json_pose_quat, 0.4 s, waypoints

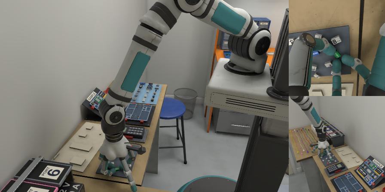R 418 411 9, 0 0 -100, 77 64 0, 19, tips 0 -17 132, 111 -36 131, 10 14 132, -10 14 133, -111 -36 131. Base. Camera 86 924 637, 35 -81 -47, -92 -40 0
{"arm": {"position": [0.418, 0.411, 0.009], "rotation": [0.000, 0.422, 0.907, -0.002], "gripper": 0.019, "thumb": [0.000, -0.017, 0.132], "index": [0.111, -0.036, 0.131], "middle": [0.010, 0.014, 0.132], "ring": [-0.010, 0.014, 0.133], "little": [-0.111, -0.036, 0.131]}, "base": [0.000, 0.000, 0.000]}

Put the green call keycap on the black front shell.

{"arm": {"rotation": [0.000, 0.422, 0.906, 0.000], "gripper": 0.009, "thumb": [0.000, -0.012, 0.132], "index": [0.113, -0.037, 0.129], "middle": [0.007, 0.010, 0.132], "ring": [-0.007, 0.010, 0.133], "little": [-0.113, -0.037, 0.129]}}
